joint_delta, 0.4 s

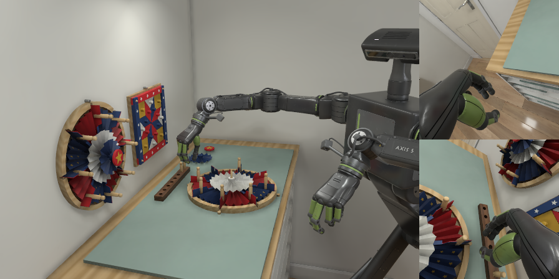R joints 86 61 -83 68 98 -57 -19, 596 -417 975, 0 0 -100, 92 39 0, 20, tips 15 30 124, 24 65 125, 6 65 125, -10 40 66, -21 39 59. L joints 108 60 -102 135 61 -86 91, 418 220 1007, 1 1 -100, -97 -25 -1, 30, tips 15 -24 124, 24 -69 126, 6 -69 125, -10 -40 66, -22 -39 59. Torso joints 408. Base. Camera 926 898 1511, -28 -90 -32, -95 31 -3

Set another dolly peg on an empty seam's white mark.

R541517403507332553852502t500499500i499500499m500500500r500500500l500500500 L502500502499504499498501t500500500m500500500r500500499l501500500 T498 B500500500
